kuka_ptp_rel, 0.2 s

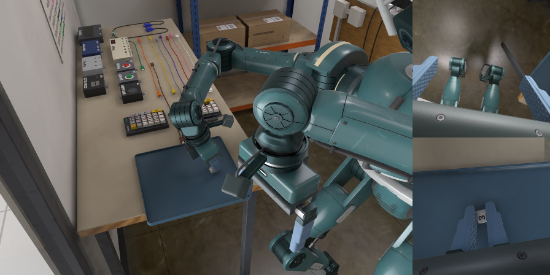R joints 90 62 -91 106 105 -101 51, 372 -290 825, -34 4 -94, 10 99 1, 14. L joints 125 13 -101 71 -57 99 -123, 479 41 1047, 0 0 -100, 0 -100 0, 110. Torso joints 253. Base. Camera 714 264 1465, -38 -67 -64, -85 53 -4

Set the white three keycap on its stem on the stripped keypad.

R: PTP_REL {A1 0.09, A2 -0.01, A3 0.07, A4 -0.01, A5 0.11, A6 -0.15, A7 0.02}
R: GRIP(9.2)
